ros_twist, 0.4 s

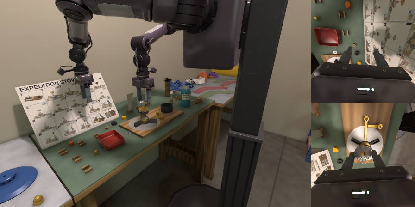R 382 30 143, 0 0 -100, -100 4 0, 50. L 594 226 181, 0 0 -100, 95 -30 0, 62. Base. Camera -113 674 434, 51 -78 -36, -84 -54 -4

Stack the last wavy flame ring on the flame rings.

right_twist: {linear: {x: -0.011, y: 0.044, z: -0.032}, angular: {x: -0.02, y: 0.00, z: 0.03}}
right_gripper: {position: 0.040}
left_twist: {linear: {x: 0.000, y: 0.000, z: 0.000}, angular: {x: 0.00, y: 0.00, z: 0.00}}
left_gripper: {position: 0.062}
cmd_vel: {linear: {x: 0.000, y: 0.000}, angular: {z: 0.000}}
